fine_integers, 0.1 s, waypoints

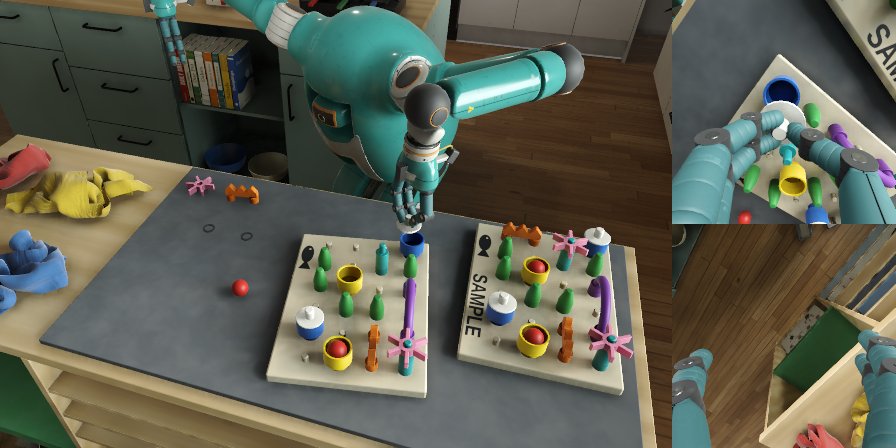R 364 -377 1057, 0 1 -100, 32 95 1, 126, tips 0 -75 146, 12 74 147, -12 74 147. L 354 463 990, 0 -6 -100, 24 97 -6, 2, tips 0 10 144, 12 -8 146, -12 -10 147. Base. Camera 983 977 1661, -50 -57 -65, -75 67 -2
36357,-37723,105714,-5079,-30999,-128,12610,0,-7489,14558,1151,7364,14674,-1152,7364,14674,35375,46266,98956,3821,31134,-878,210,0,995,14439,1151,-835,14589,-1151,-1015,14659,0,0,0

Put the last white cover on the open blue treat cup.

36442,-37661,105709,-4964,-31000,-93,12610,0,-7487,14559,1152,7360,14675,-1151,7360,14675,33830,46035,96756,4226,31061,-1068,0,0,-1632,12879,1152,1154,13571,-1152,1238,13514,-46,-28,6
